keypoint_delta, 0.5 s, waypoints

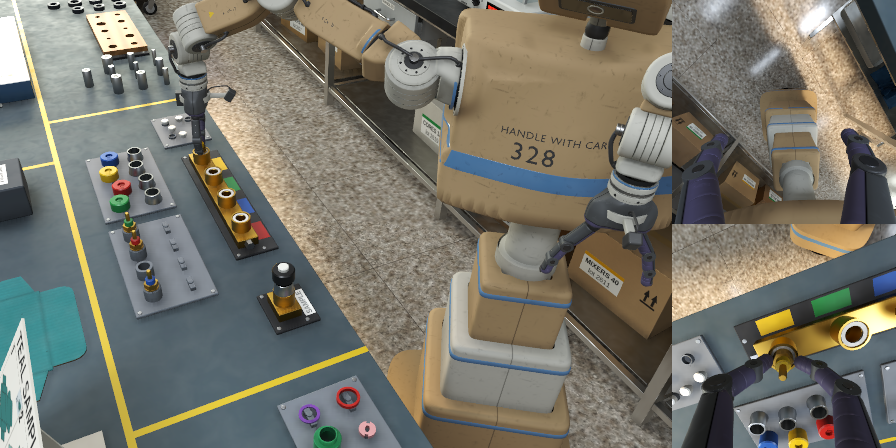R -282 764 1226, 0 100 0, 8 0 -100, 23, tips 0 -21 146, 0 20 146. L 420 635 693, 0 100 0, -99 0 15, 126, tips 0 75 146, 0 -74 147. Base. Camera 828, 2 63 78, 100 -4 0

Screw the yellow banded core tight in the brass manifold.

R499500499526501489476501514t500499500i500493501 L500500500500500500500500500 B500500500
